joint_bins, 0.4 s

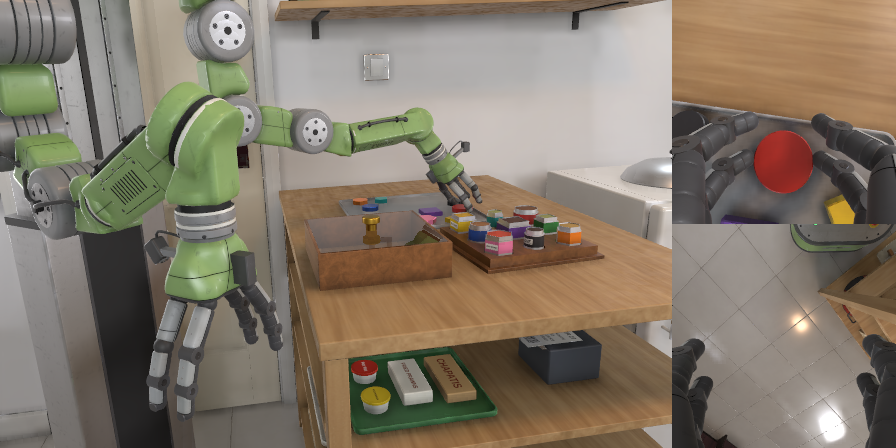R joints 10 -23 74 65 114 155 13, 452 -266 927, 0 0 -100, -1 100 0, 126, tips 18 -74 147, 18 74 147, -18 74 147, -18 -74 147. L joints 60 3 63 28 28 -70 93, 426 721 887, 40 41 -82, 72 -69 0, 43, tips 18 30 146, 18 -29 147, -18 -34 147, -18 34 147. Torso joints 729. Base. Camera 830 -648 1226, -49 83 -27, 87 50 -4

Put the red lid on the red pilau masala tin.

128 128 128 128 128 128 128 255 128 128 128 128 128 128 128 128 128 128 128 128 104 128 147 127 118 109 164 92 128 128 128 128 128 128 128 130 128 128 126 128 128 128 128 128
